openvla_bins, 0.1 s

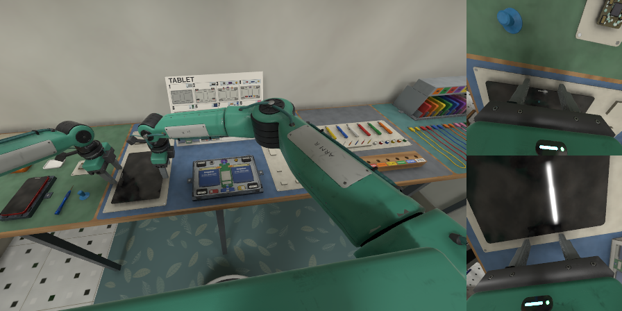R -271 53 702, -9 68 73, -14 -73 67, 60. L -464 73 684, 8 66 74, -13 -73 67, 60. Base. Camera 571, 0 -67 -74

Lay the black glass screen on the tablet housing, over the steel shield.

128 129 129 128 128 128 140 128 129 129 128 128 128 138 128 128 128
